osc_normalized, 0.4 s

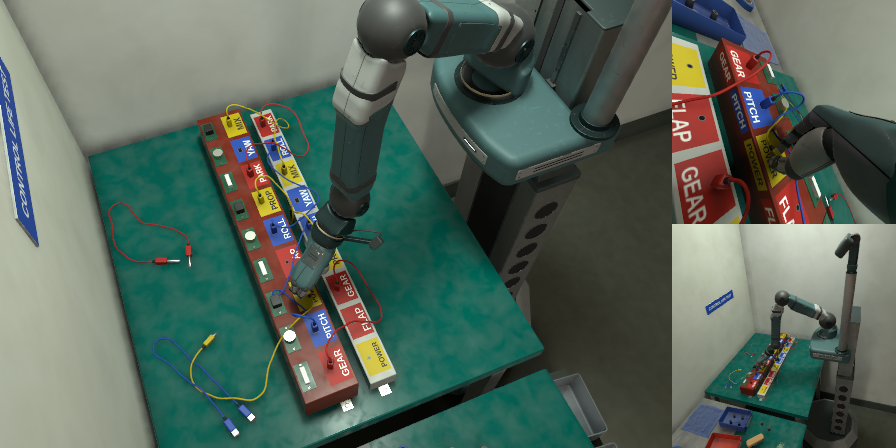R 515 154 86, 10 -14 -99, 86 51 1, 1, tips 16 35 124, 16 58 126, 7 44 66. Base. Camera 689 729 1226, -21 -51 -83, -92 38 0

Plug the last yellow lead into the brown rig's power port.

[-0.005, 0.001, -0.002, -0.215, -0.171, 0.338, 1.00, 0.000, 0.000, 0.000, 0.000, 0.000, 0.000, 0.000, 0.000, 0.000, 0.000, 0.000, 0.000]
